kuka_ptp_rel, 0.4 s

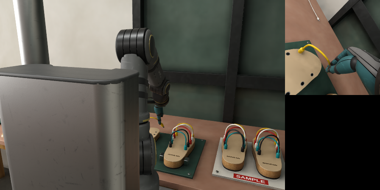R joints -28 10 -20 117 22 16 -30, 506 87 80, 5 -7 -100, 95 32 2, 0, tips 13 35 106, 14 45 106, 5 37 61. Torso joints 428. Base. Camera -408 -228 454, 89 39 -26, 40 -92 -1

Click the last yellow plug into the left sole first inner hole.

PTP_REL {A1 10.58, A2 -2.25, A3 4.67, A4 4.58, A5 29.12, A6 6.86, A7 -14.76}
SET_thumb({thumb_x 1.6, thumb_y 8.1, thumb_z -4.1})
SET_index({index_x 2.2, index_y -7.6, index_z -5.6})
SET_middle({middle_x 0.0, middle_y 0.1, middle_z -2.9})
